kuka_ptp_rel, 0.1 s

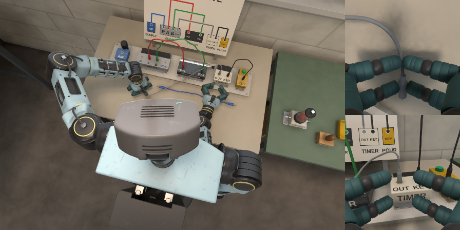R joints -20 -7 -14 93 46 27 35, 499 -151 103, 99 -14 0, -14 -99 0, 23, tips 19 -19 109, 19 20 109, -19 20 109, -19 -20 109. L joints 83 49 -124 102 73 -52 16, 406 235 20, 0 0 -100, -71 70 0, 0, tips 19 7 109, 19 -8 109, -19 -11 109, -19 12 109. Torso joints 806. Base. Camera 1 -36 1136, 27 6 -96, 24 -97 0

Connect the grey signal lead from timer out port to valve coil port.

L: PTP_REL {A1 0.69, A2 1.13, A3 0.61, A4 0.97, A5 1.08, A6 -0.15, A7 -0.07}
L: SET_index({index_x 0.0, index_y 1.8, index_z -0.5})
L: SET_middle({middle_x 0.0, middle_y 1.0, middle_z -0.9})
L: SET_ring({ring_x 0.0, ring_y -1.3, ring_z -1.1})
